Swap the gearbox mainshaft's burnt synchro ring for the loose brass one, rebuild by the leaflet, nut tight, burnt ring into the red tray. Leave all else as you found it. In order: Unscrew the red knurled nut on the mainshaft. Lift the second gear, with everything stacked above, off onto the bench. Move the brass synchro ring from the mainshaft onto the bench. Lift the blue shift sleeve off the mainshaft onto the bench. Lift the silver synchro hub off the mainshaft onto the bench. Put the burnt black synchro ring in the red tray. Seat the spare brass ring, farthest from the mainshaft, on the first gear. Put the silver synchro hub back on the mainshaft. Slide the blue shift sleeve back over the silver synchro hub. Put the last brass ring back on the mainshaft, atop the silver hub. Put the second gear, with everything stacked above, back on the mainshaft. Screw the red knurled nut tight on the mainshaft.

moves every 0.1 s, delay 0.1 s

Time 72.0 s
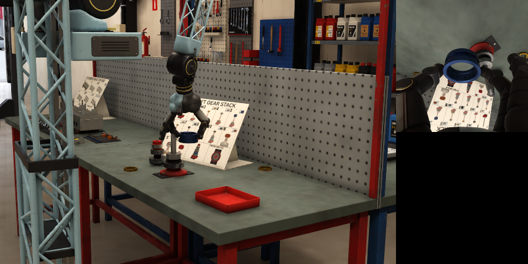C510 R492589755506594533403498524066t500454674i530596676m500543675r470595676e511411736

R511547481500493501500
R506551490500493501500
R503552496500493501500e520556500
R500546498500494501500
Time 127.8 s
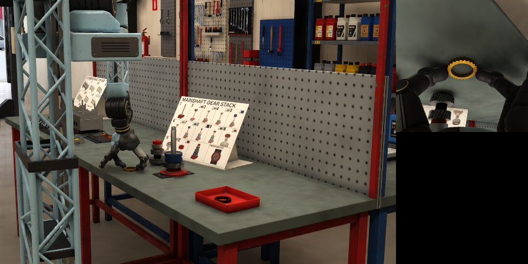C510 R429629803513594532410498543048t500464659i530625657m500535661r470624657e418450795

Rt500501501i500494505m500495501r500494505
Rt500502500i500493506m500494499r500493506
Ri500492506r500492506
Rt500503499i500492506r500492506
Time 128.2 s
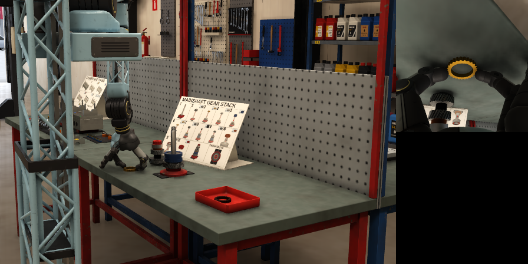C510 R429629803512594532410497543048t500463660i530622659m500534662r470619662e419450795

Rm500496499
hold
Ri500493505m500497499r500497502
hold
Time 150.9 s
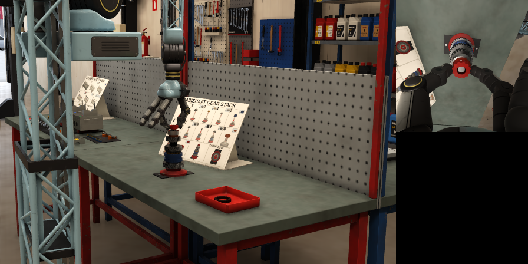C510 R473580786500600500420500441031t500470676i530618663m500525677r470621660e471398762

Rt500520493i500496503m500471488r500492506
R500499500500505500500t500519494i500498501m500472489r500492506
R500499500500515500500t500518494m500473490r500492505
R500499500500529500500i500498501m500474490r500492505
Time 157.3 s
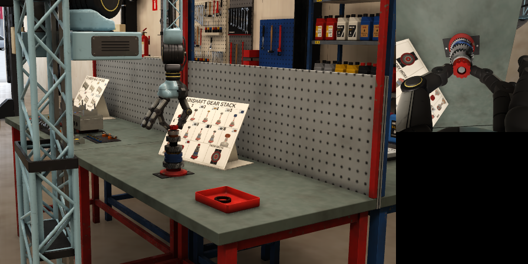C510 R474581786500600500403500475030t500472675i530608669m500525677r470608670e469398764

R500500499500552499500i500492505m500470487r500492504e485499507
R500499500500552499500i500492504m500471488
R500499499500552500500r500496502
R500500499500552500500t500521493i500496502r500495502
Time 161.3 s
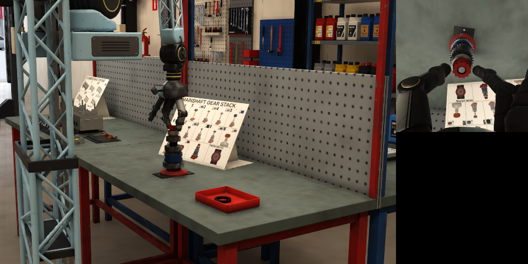C510 R474581786501600500426501568043t500466676i530625657m500532678r470622660e464398766

R501500499500446501500t500501500r500503497
R501500499500446500500t500504500m500497500e505500497
R499500499500447500500t500505500m500496500
R498500500500454500500t500505500m500496500
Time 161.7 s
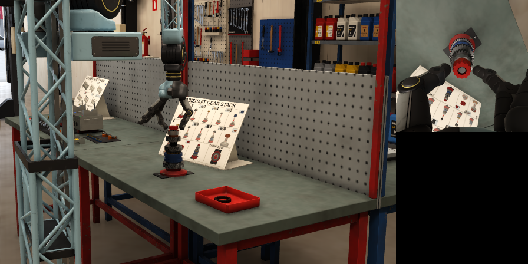C510 R474581786500600500400500494040t500467676i530625657m500531678r470621660e468398764

R500500500500465500500t500501500m500496500
R501500499500488500500t500504499i500499501m500495499r500503497
R499499500500511500500t500514495i500495504m500481493r500500499
R499500500500532500500t500524491i500493506m500466485r500497502
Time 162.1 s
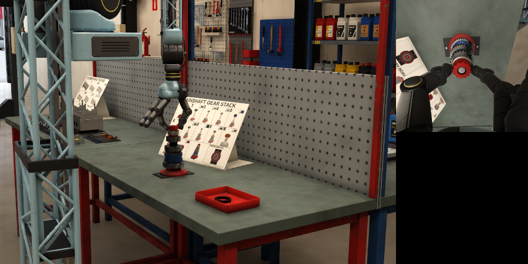C510 R474581786500600500409500459034t500470676i530624658m500527678r470620661e469398764

R500500500500547500500t500527489i500492506m500463482r500495504
R500499500500554500500t500528489i500492506m500464483r500495504
R500499500500555499500t500526490i500492506m500464484r500497502
R500499500500555499500i500492505m500465484r500497502
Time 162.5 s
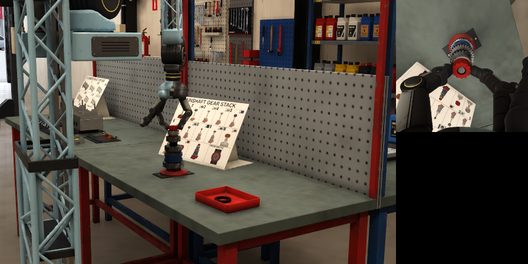C510 R474581786500600500403500524030t500471675i530614665m500525677r470611668e466398765

R500499500500555500500t500525491i500492505m500466485
R500499500500554500500t500524491i500492505m500467486r500496502
R500499500500554499500i500492505e487499506
R500499500500554499500i500492505m500468486r500496502e485500507
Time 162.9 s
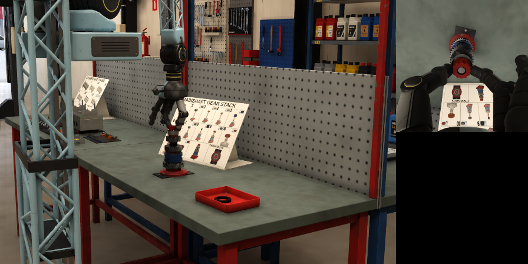C510 R474581786500600500442500581030t500472675i530606671m500525677r470608670e463398766

R500499500500554499500t500523492i500494503m500468487r500494503
R500499500500554500500m500469487r500494503
R500499500500554500500t500522492r500494503
R500499500500554499500i500498501m500470487r500495502
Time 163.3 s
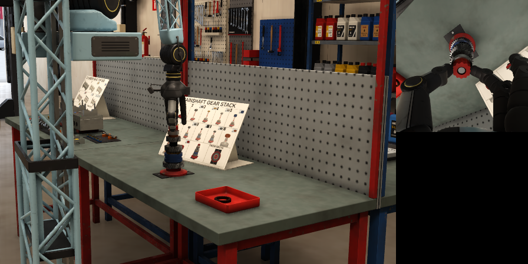C510 R474581786500600500527500596030t500471675i530597675m500525677r470601674e457399769

R500499499500554499500i500497501m500470488r500495502e480501508
R499499500500554499500
R499499500500554500500
R500499500500554500500
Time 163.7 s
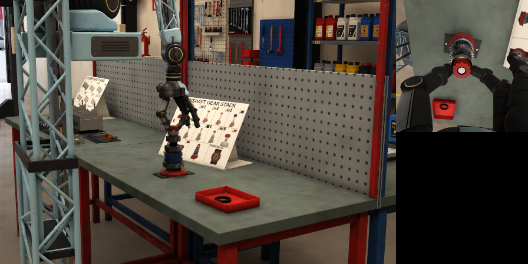C510 R474581786500600500583500556030t500472675i530594676m500525677r470596676e451399772

R500499500500554500500t500520493m500471489e471506511
R500499500500552499500m500472489
R499499500500549499500
R500499500500544499500t500511497m500484495
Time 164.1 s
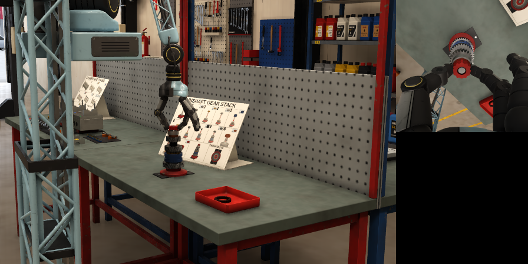C510 R474581786500600500596500472030t500472675i530594677m500525677r470595676e438402777

R500499500500536500500t500501500m500498500e480506507
R500499500500524500500t500499500m500500499
R500499500500511500500m500500499
Rt500499499m500499499
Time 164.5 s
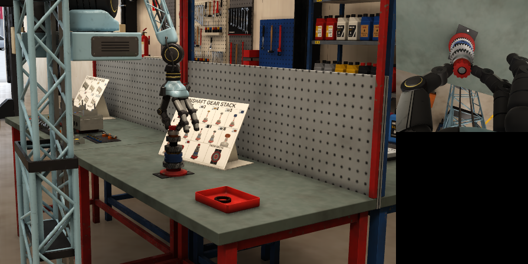C510 R474581786500600500574500432034t500470676i530594677m500528678r470595676e432404779

R500500499t500499500m500499500
R500500499t500496500m500502500
R500500499500499500500t500496500m500503500
R500500499500491500500t500497500
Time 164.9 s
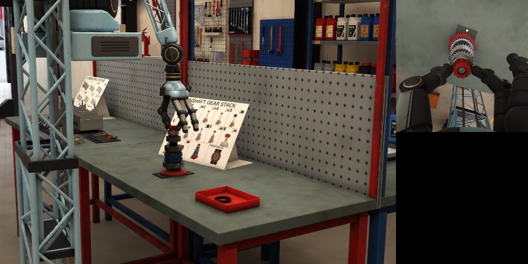C510 R474581786500600500573500432036t500469675i530594677m500528677r470595676e432404779

R500500499500480500500i500511494m500502500r500511494
R501500499500468500500i500519489r500519489e513496496
R501500499500458500500i500520488r500520488
R500500500500453501500t500499500i500518488m500501500r500517488
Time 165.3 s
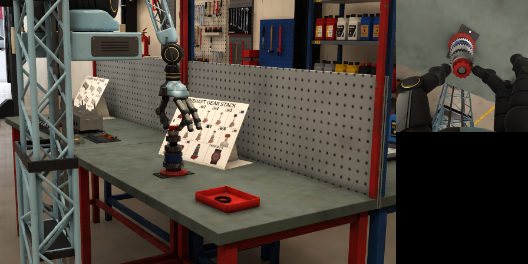C510 R474581786501600500592499461042t500466676i530608669m500531677r470609669e438402777

R501500500500450501500i500512491r500511492
R501500500500448500500i500508494r500507494
R500499500500447500500r500504497
R500499500500447501500i500502498
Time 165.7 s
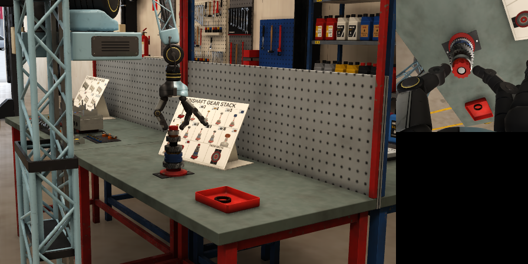C510 R474581786501600500594499534043t500465676i530624658m500532677r470623658e449400773

R500500500500446501500r500501499
R501500500500446501500i500501499
R500500500500446500500
R500500500500447500500i500505496r500504497
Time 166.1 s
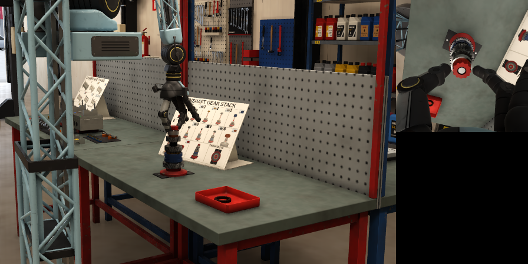C510 R474581786500600500542500591044t500465676i530622660m500532677r470622660e458399769

R499500500499447500500i500503497
R500499500499447501500i500501499r500503497
R499499500500446501500
R500500500500446501500
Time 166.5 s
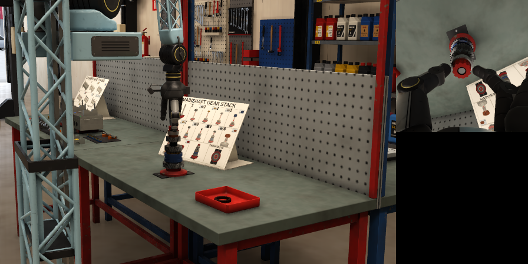C510 R474581786500600499474501597044t500465676i530625657m500532677r470625657e460398768

R500500499500447500500
R499500500500447500500e505500498
R499500500500446500500
R500500499500446501500t500502500m500498500
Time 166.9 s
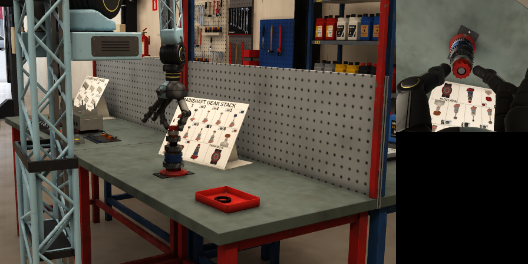C510 R474581786500600500409501541044t500465676i530625657m500532677r470625656e465398766

R500500499500447501500t500504500m500496500
R501500500500452500500t500504500
R499500500500462500500t500504501m500496501
R499500500500480500500t500504501m500497501
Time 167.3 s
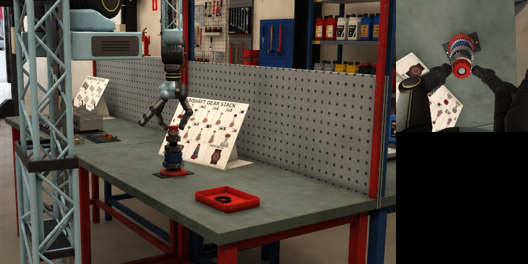C510 R474581786500600500405500468037t500469676i530625657m500529677r470625656e469398764

R500500499500504500500t500505499i500498501m500492498r500498502
R500500499500526500500t500515495i500495504m500479492r500493506
R500500500500543500500t500518493i500493506m500473489r500493506
R500499500500552500500t500516494i500492506m500477491r500492506
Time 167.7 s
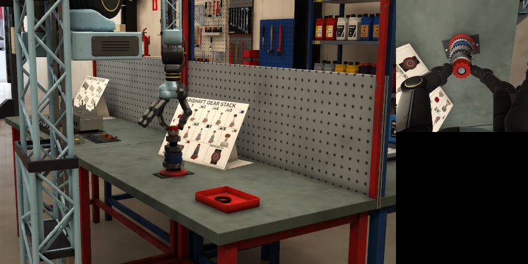C510 R474581786500600500402500481031t500471676i530621660m500525677r470621660e468399765

R500499500500555500500t500518494i500492506m500475491r500492506e487499505
R500499500500554499500i500492506r500492506
R500499500500557499500i500492505r500492505
R501499500500557499500i500492505r500492505
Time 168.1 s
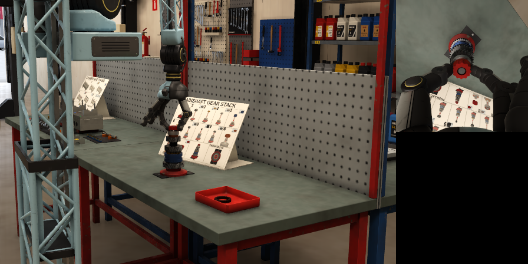C510 R474581786500600500417500556031t500471676i530612667m500525677r470612667e463399767

R501499499500554500500t500517494i500492505m500476491r500492505
R501499499500554500500t500517495i500492505r500492505
R501499499500554499500t500516495i500492504m500477492r500492504
R500499499500554499500
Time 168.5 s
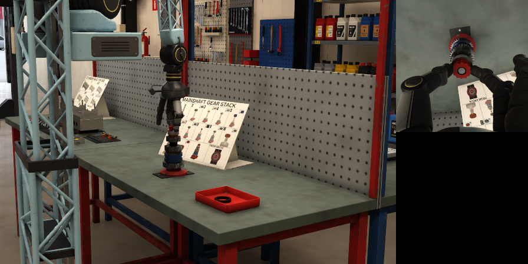C510 R474581786500600500483500599031t500471676i530601673m500525677r470602673e459399768

R500499499500554499500t500515495i500496502m500478492r500496502
R501499499500554500500i500497501r500496501
R500499499500553500500m500479493r500497501
R500499499500553500500t500514496
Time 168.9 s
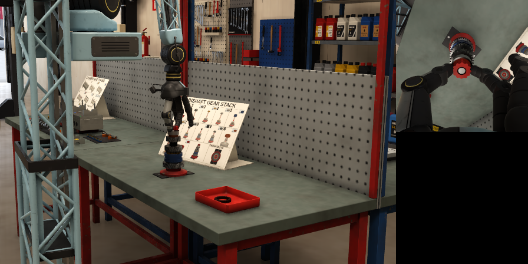C510 R474581786500600500559500581031t500471676i530595676m500525677r470595676e454399771

R500499499500554499500e475503511
R500499499500554499500m500480493
R500499499500552500500
R500499498500551500500t500513496m500482494e470507511
